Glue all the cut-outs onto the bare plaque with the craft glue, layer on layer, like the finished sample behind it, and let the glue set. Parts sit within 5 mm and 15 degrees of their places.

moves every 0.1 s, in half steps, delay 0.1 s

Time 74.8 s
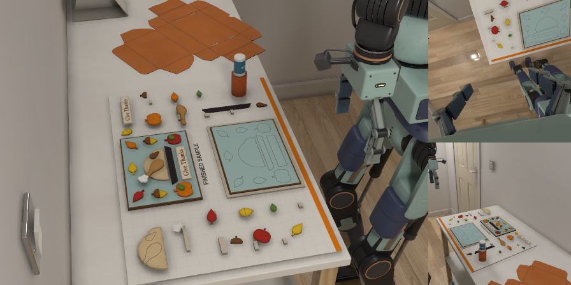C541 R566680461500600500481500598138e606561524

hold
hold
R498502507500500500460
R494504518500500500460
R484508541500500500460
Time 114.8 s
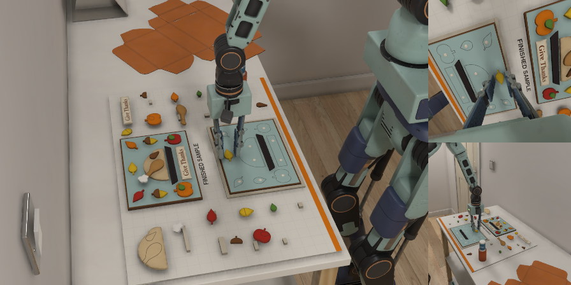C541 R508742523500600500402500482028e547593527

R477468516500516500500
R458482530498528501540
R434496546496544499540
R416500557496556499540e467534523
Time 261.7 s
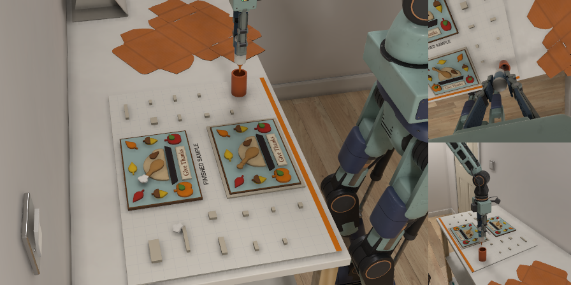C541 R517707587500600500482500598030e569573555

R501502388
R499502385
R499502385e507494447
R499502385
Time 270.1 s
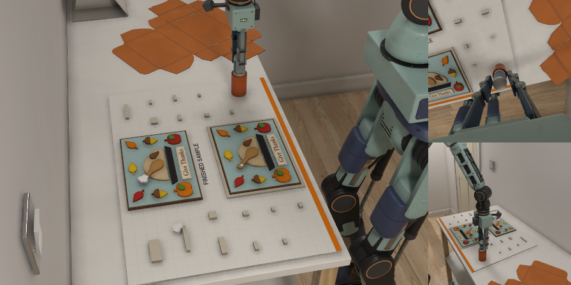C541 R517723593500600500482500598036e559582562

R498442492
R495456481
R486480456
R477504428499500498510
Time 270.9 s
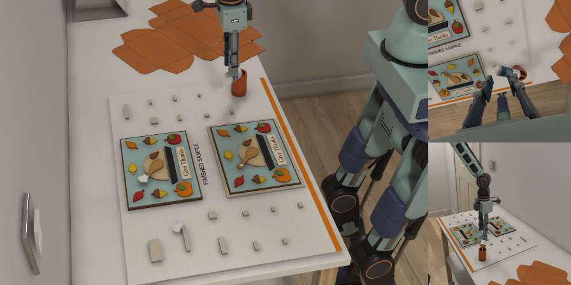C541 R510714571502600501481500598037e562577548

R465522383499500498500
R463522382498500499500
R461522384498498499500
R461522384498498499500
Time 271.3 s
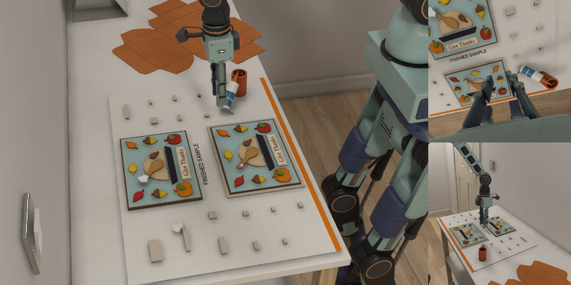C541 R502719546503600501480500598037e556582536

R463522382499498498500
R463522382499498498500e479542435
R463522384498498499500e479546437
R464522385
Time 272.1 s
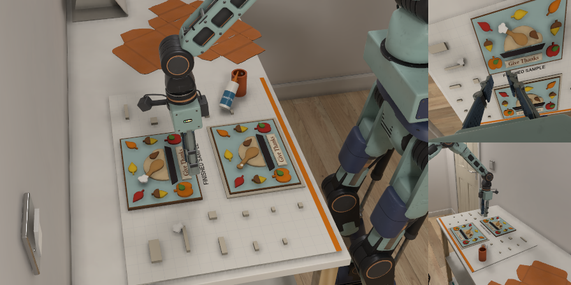C541 R485729494507600499478502598037e546603510

R465522391496498501500
R466520403496498499500
R475520430
R484520457
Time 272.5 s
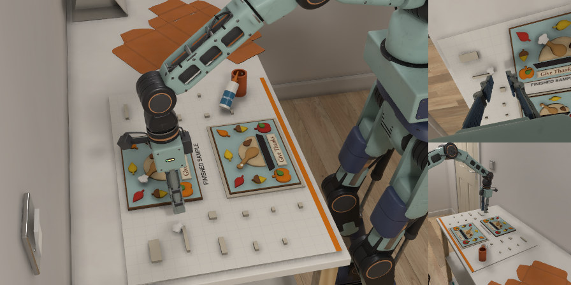C541 R478734470509600498477504597037e543620500

R493518481
R497516495
R498512501
hold
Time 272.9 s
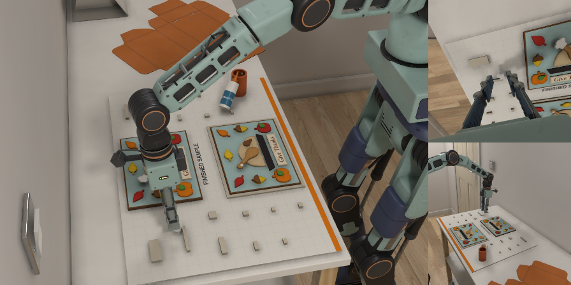C541 R476738465509600498477504597037e541628498

hold
hold
hold
R500500500501502502500
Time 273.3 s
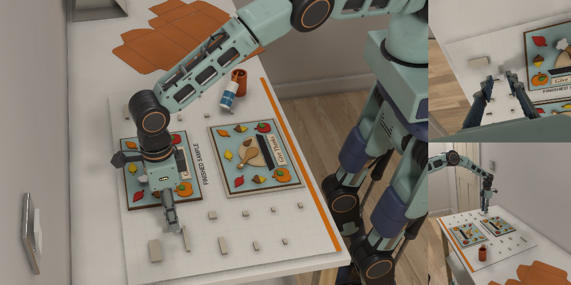C541 R476739465509600497477505597037e541628498

R500500500502504501500
R502502501503508505500
R504502501504512507500
R504500501504514509500
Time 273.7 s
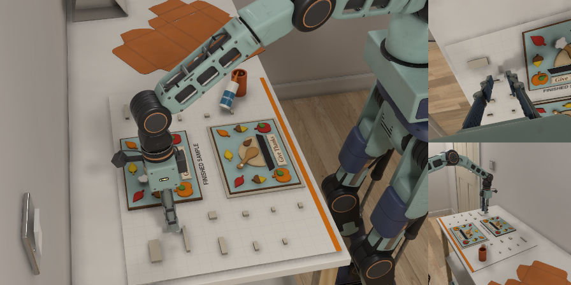C541 R476739465507600498480503598037e542627497

R502500501503514510500
R502508501502510506500
R501516502
R500528500
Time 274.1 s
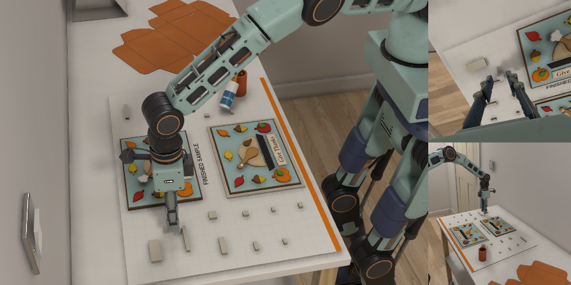C541 R476739465500600500489500599037e545623495

R500534500
R500528500
R498514499499500502500
R500506500
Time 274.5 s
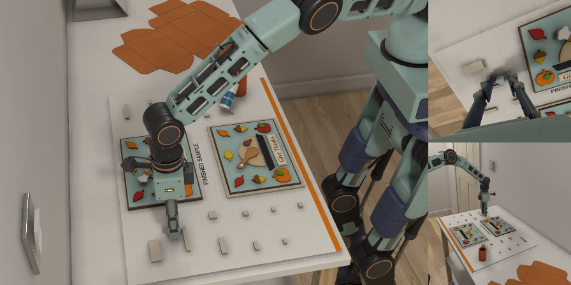C541 R476746465501600500489500599037e544627494

hold
hold
R500502500500500500480
hold
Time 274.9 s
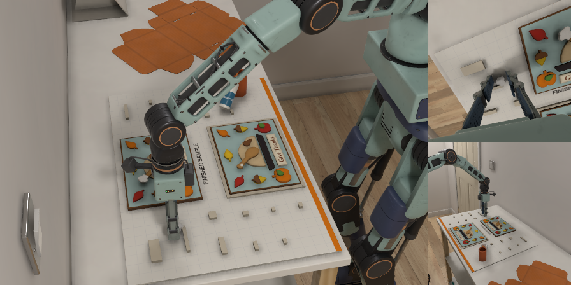C541 R476746465500600500489500599037e544627494

hold
R502502499
hold
hold
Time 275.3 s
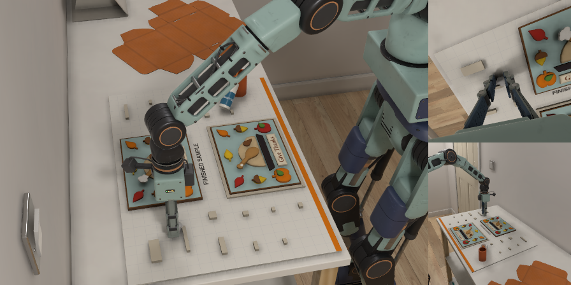C541 R476746465499600500489500599023e544627494

R502498499
R502490499
R500474500
R499456502
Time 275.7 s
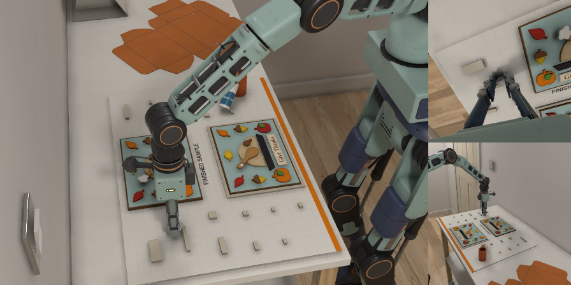C541 R477745465500600500489500599023e544626494

R507452511500496500500
R521464525501490498500
R539480548501482498500
R558488572500474500500
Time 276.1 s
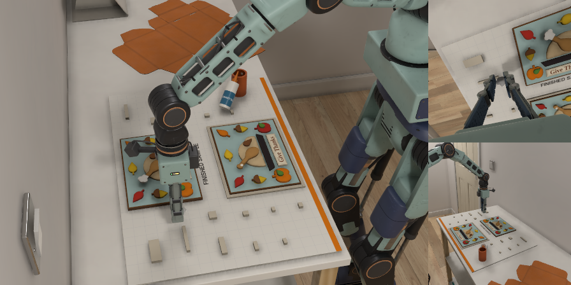C541 R480736469500600500484500599023e547617496

R572492586500470500500
R579492595500468500500
R581496596501466498500
R579496597501464498500
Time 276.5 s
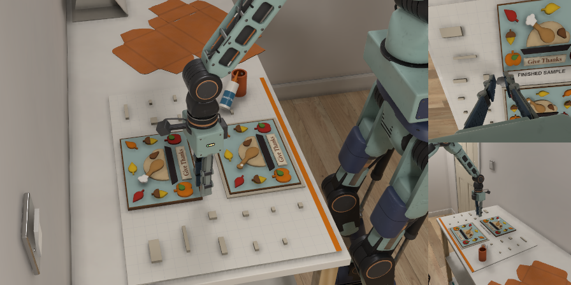C541 R495734488498600499462500592023e551600505

R576496592501466498500
R572496586501470498500
R558500570501476498500
R536508542501484498500
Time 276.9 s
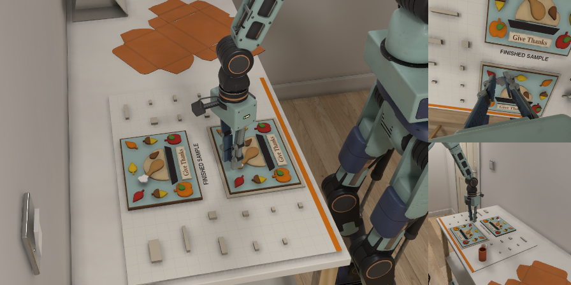C541 R511733507499600499441500581023e555588518

R518514522501492498500
R506516509
R501512502
R499508498
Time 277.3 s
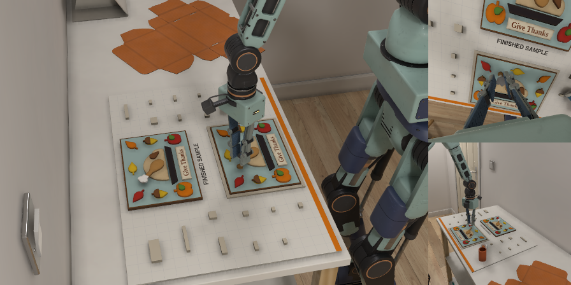C541 R515736511500600500436500577023e554587522

R499504498
R500502500
hold
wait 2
R498500499500510500500
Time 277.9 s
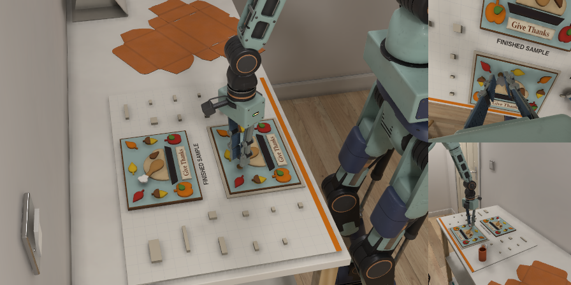C541 R515737511500600500437500577023e553588521

R496500499500522500500
R496504499500530500500
R496508499500530500500
R496516499500518500500
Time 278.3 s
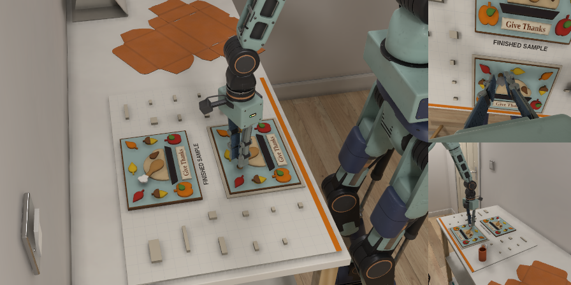C541 R514737511500600500448500585023e553588520

R499522498
R502520499
R500512500
R498506501
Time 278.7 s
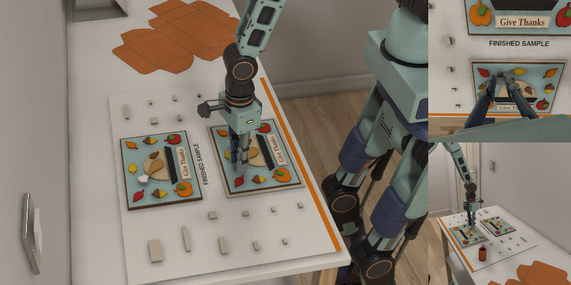C541 R514741511500600500455500589023e551591519

R500502500500500500510
R500500500500500500508
hold
hold
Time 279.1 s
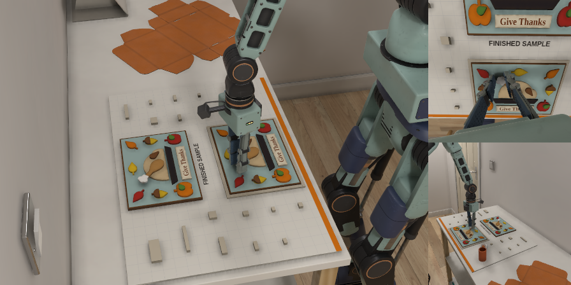C541 R514742511500600500455500589029e551592519

hold
hold
R500494500
R500486500
R502466499e525478493
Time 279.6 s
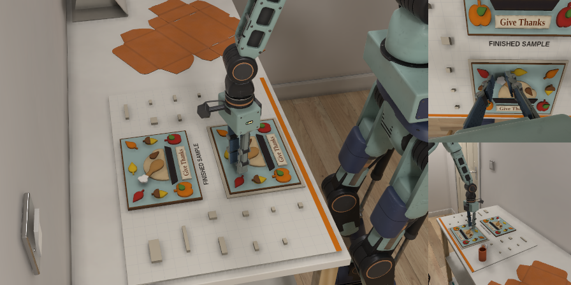C541 R514741511500600500455500589031e551592519

R502448501e536464497
R509438504e541456508
R515434510500500500540e545452515
R525432516502500499540e553450519
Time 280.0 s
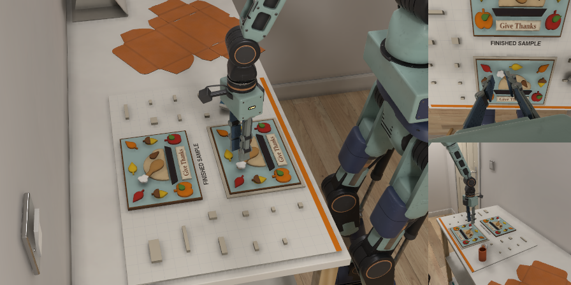C541 R515730512500600499455500589031e558584519

R535432522502500499540e558450524
R540432525500500500540e565450526
R540434527499500498540
R535442522499500498540
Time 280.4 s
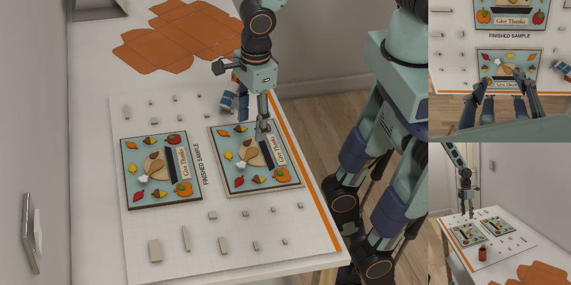C541 R522714516499600500455500589077e571573524

R527456516
R515474510
R507488504
R502496501
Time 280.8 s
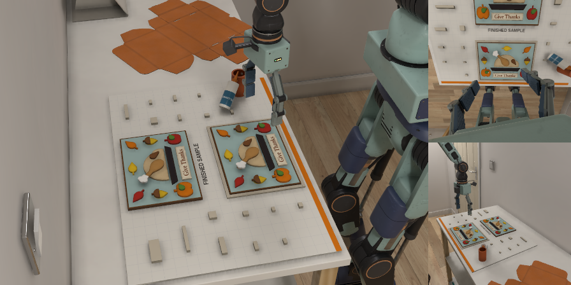C541 R527706520500600499455500589110e581567529

hold
hold
hold
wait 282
R499502502501504502460
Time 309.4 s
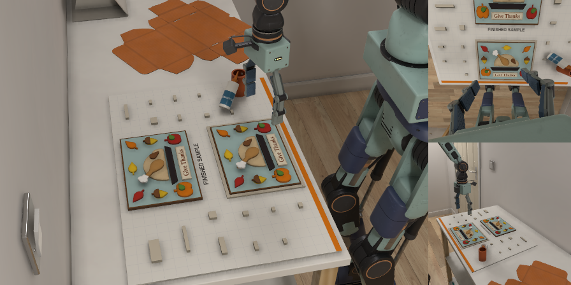C541 R528706520500600500455500589110e582566529

R495504505499510502460
R491510515498526507460
R486516526497542511460
R480522534496554518463
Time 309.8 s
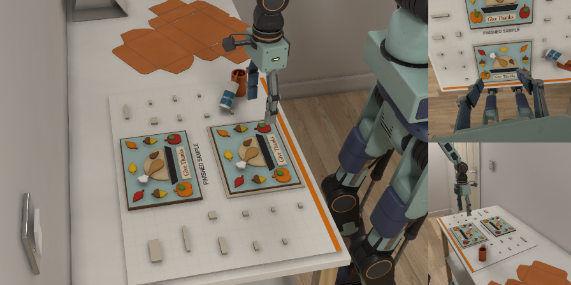C541 R526707522496600499468500595082e582567530

R476526542497564521500
R476528543500570523500
R477528545504570522500
R475530546508570521500
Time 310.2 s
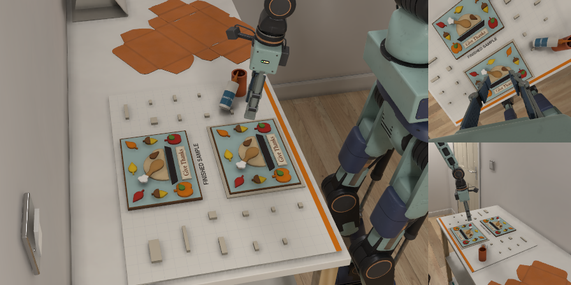C541 R521713531481598503517500599052e580568528

R475530546509570520500
R477528545513572519500
R477528545515572519500
R475528546519570518500
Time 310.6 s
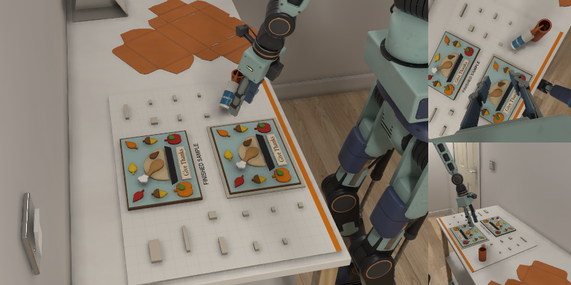C541 R516719541474594523565500576052e575575510

R475528548520570513500
R477528545521570511500e498650358
R477528545523572508500
R476528543524570506500
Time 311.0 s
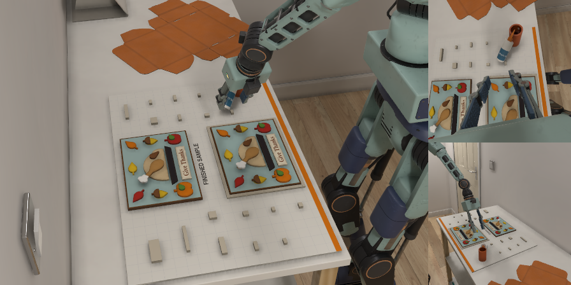C541 R511725552484586549595499532052e573601481

R479528545524570504500
R479528547523570500500
R481526546522568496500
R484524541519560495500
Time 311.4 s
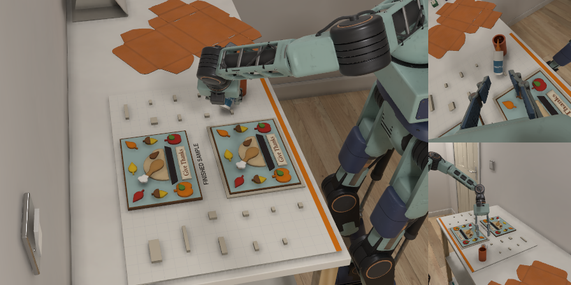C541 R506731561514576564598499480052e564636471

R487520530515548496500
R492512519510530497500
R498506509504514499500
R501502502500506500500
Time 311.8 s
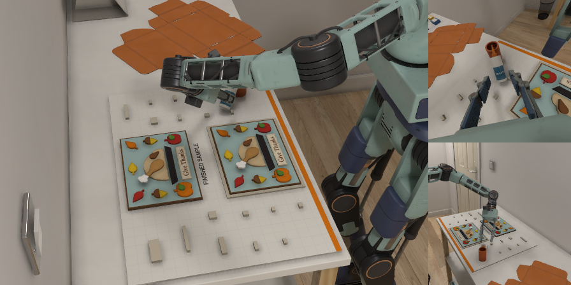C541 R504735567536568564587500450052e550652483

hold
hold
hold
R501500502
R501504504
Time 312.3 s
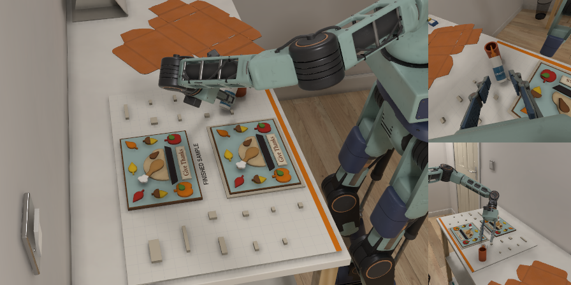C541 R504735568537568563586500449052e549653484

R507510511500498500500
R511516518
R514520521500498500500
R516522523
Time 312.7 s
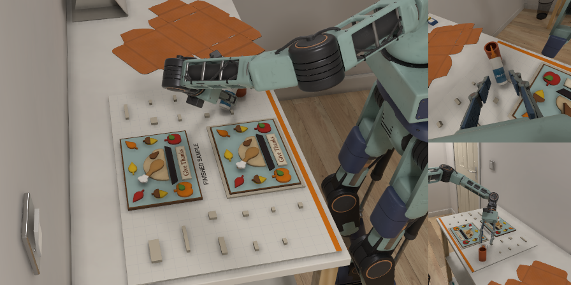C541 R505738570537568563587500450052e549653484

R516522523500498500500
R511518520
R507512513
R504506507
